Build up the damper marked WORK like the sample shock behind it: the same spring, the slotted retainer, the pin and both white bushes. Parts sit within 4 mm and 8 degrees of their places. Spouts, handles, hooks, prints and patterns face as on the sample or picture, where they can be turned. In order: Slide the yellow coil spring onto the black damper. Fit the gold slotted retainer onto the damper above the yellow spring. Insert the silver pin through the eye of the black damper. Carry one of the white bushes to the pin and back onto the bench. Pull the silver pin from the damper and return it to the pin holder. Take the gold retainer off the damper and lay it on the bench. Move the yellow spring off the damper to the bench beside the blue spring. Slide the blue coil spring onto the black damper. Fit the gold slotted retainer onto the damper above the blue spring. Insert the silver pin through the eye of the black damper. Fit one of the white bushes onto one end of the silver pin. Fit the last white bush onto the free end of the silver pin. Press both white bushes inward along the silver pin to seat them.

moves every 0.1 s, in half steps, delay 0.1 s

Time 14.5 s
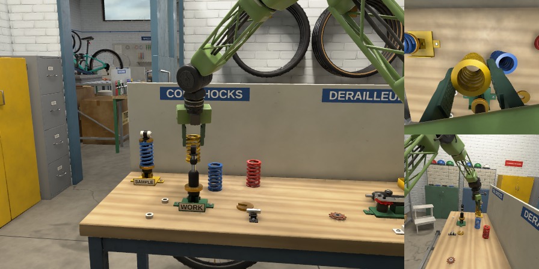C512 R492567521497597525599500515050e566442445

R504418428
R503422424
R504426422
R502436421
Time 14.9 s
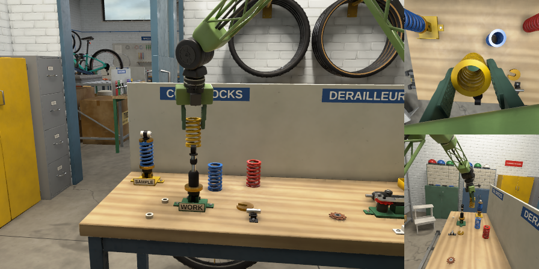C512 R492550505497597525599500515050e573431431

R503448424
R500470434
R501490446
R500506465
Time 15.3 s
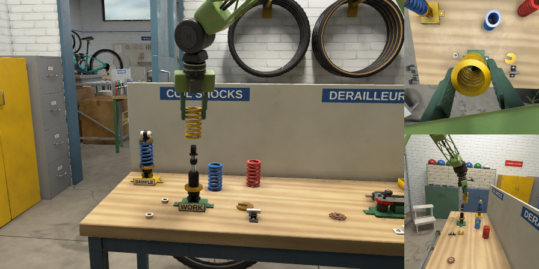C512 R493541490497597525599500515050e579424420

R502510480
R500508492
hold
hold
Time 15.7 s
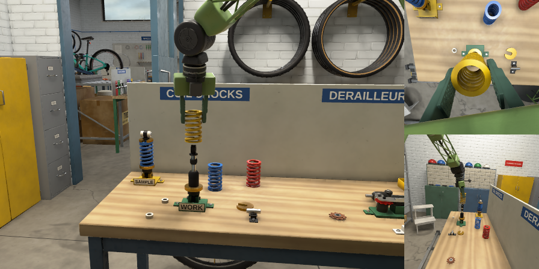C512 R493543486497597524599499515050e580424417

hold
R500508500
R502520501500502500500
R500536500
R500544500
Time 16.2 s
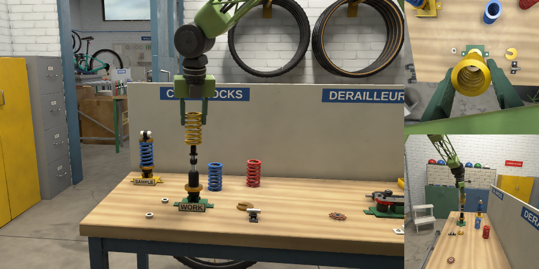C512 R493545486497597524599499514050e579424418

R500556500
R500560500
R500566500
R501566498
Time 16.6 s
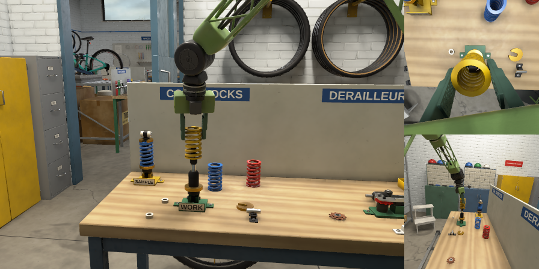C512 R493557486497597524599500514050e574427421

R501564498
R501560498
R500546500
R502532501
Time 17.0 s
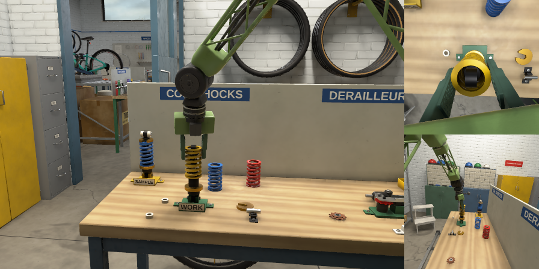C512 R493571486497597524599499514050e567432425

R502522501
R500514500
R501506498
R500504500500500500522
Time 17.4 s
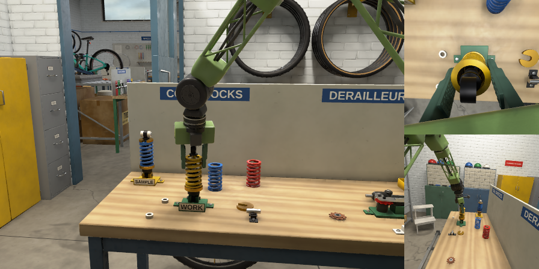C512 R493577486497597524599500514050e564435427

hold
hold
hold
R501498498
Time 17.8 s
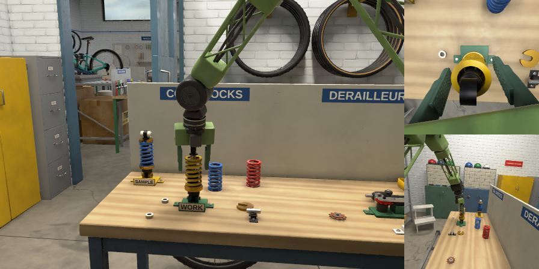C512 R493578486497597524599500514072e564435427

R500488494
R502474486
R506452473500496500500
R507432460498492499500
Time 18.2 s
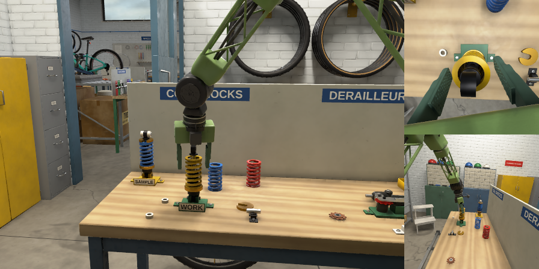C512 R493575484497597524599499514072e566433425

R508416450494490498500
R509410448494490498500
R512406445494490498500
R516408444494488498500
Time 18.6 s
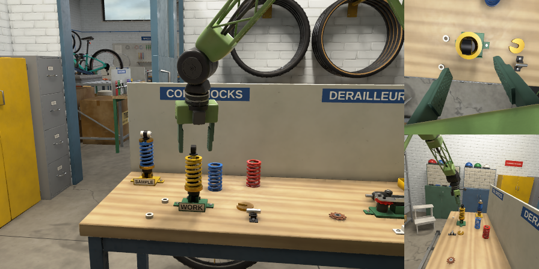C512 R495558475496598522598499521072e576425416

R522412446493488496500
R526418445495490496500
R530434453494492498500
R536450462494492498500
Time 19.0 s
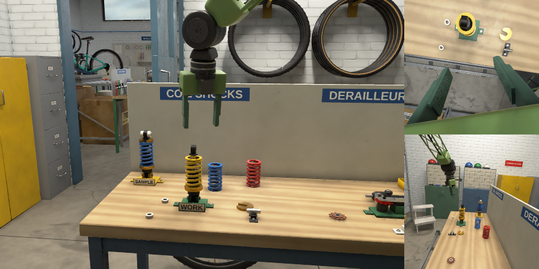C512 R499539462496598518596498529072e589417405

R542474479496494499500
R545498488496496499500
R551528504497494497500
R555556520497490497489
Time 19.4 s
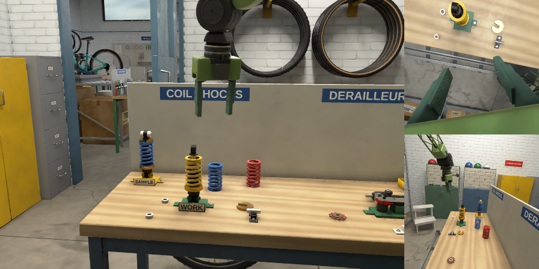C512 R508532457496599514594499534072e599413400

R554576530494490498500
R548586537494490498500
R540592541495490496500
R536592542495488496500
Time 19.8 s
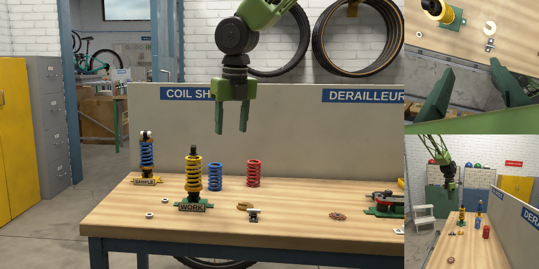C512 R519548462496599510591499541061e598414406

R532594542494488498500
R530596540494490498500
R526596539497490497500
R522596538497488497500
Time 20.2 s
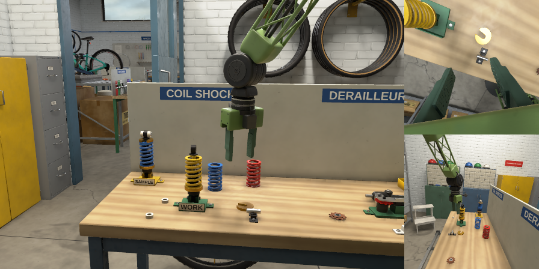C512 R527568471498600506588499548061e590420420

R519596535494488498500
R518594530494490498500
R512580522496492499500
R507564512498494499500
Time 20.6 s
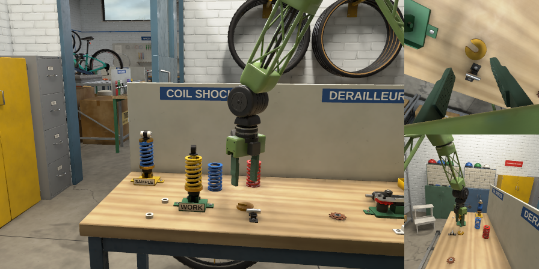C512 R531589479499600502583500556061e580430435

R505542505498496499500
R501526502
R500512500
R500504500
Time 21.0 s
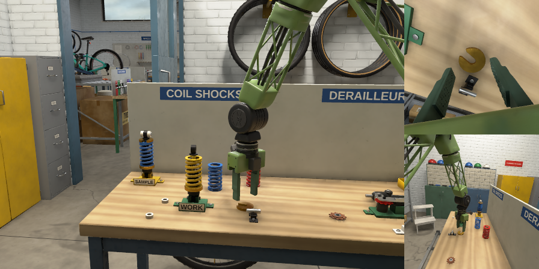C512 R532600481499600500581501558061e574436442

hold
hold
R500510500501496498500
R500520500501494498500
